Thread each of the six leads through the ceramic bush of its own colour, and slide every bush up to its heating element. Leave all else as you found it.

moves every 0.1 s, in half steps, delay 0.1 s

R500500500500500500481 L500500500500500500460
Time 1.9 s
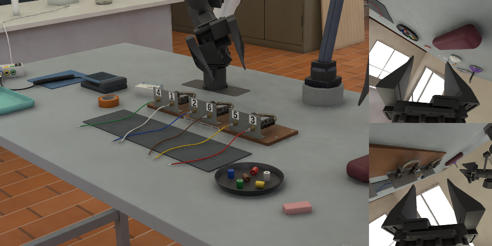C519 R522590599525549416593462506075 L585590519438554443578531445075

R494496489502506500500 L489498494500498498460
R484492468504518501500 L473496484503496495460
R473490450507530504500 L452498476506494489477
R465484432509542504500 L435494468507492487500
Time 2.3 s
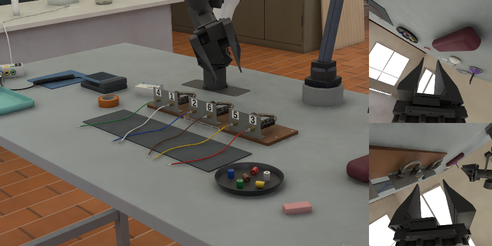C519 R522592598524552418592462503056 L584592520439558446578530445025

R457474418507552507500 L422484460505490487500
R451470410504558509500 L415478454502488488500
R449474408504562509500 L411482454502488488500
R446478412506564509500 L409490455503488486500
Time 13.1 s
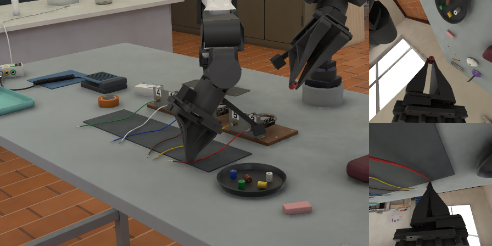C519 R497612523441577475535497406000 L544571511463540416578563496011

R515440507478462477500 L474498505507504507500
R526432503473452474500 L471496502508504510500
R534430495467446473500 L470492498508502512500
R537432479458444473500 L466488497508502512500
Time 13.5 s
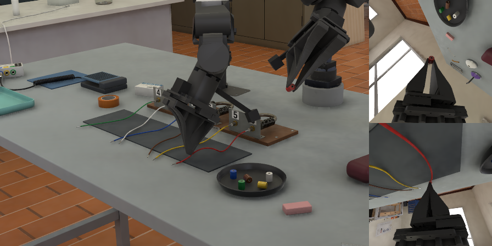C519 R498609528451581466545490411000 L543572511462542417578563497011

R537438477457444473500 L465486499507502514500
R537444479456442475500 L465486499507502514500
R538446481456442475500 L469488500507502514500
R538444485454440474500 L470488498
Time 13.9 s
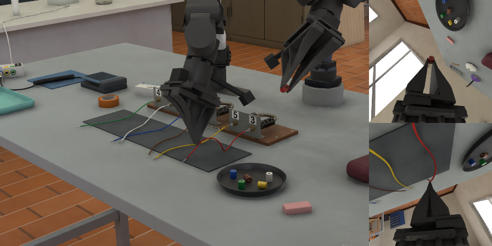C519 R502605529473579445563471428000 L540573511461543419576565498011

R540438486454440474500 L468488498507502514500
R539436488452442476500 L468486496
R541436490454442476500 L466486495507500514500
R542436492453442478500 L466484495507500514500
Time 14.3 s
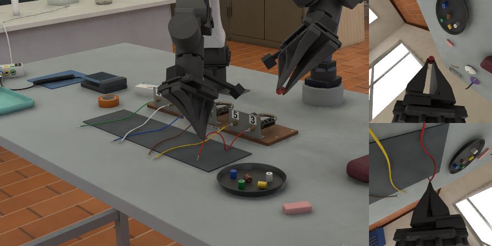C519 R505602530497571430572453449000 L539574512460545420576565498011

R542438496453442480500 L466484495507500514500
R541438500452442486500 L468486496507502514500
R538440504448444496500 L470490496507502514500
R536438505445446501500 L470492498
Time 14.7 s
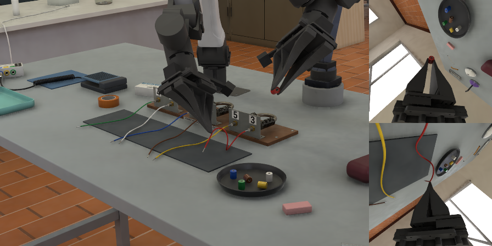C519 R509599530519560422576441473000 L536574512458546422574567500011

R533438507444448507500 L470490498507500514500
R529434506441448510500 L468488498507500514500
R525436505441450510500 L467486500507502514500
R523456507445450509500 L464486505507502514500
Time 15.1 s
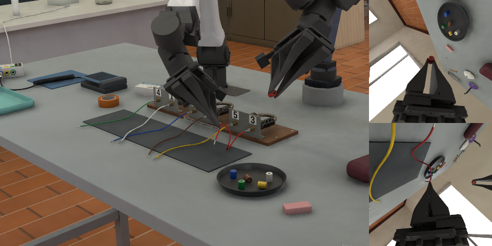C519 R513597532535545418580440501000 L535575512457548423574568501011

R522476511449450508500 L464488509505504513500
R524484513451450509500 L463490511505504513500
R525486515451450509500 L463492511
R527490518451450509500 L463490511
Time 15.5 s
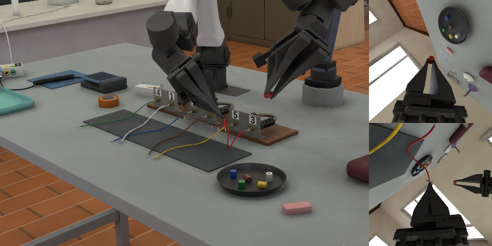C519 R516592533550529419579446529000 L533576513456549425573569502011

R527494520453450509500 L465490511504502511500
R524494523453450509500 L465490513
R522490523453452511500 L467486514502500513500
R517480518451456510500 L469486512
